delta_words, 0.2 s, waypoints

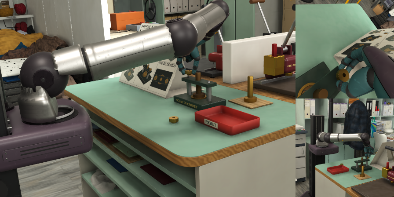R 134 268 1310, 2 100 0, -81 1 58, 21, tips 14 29 124, 25 64 125, 6 65 125, -10 43 56, -22 41 51. Camera 382, -2 27 96, 100 7 0

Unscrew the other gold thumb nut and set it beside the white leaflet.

R left 4 ccw 9 tipleft 1 close 15t502526491i497488496m500488495r500500500l500500500
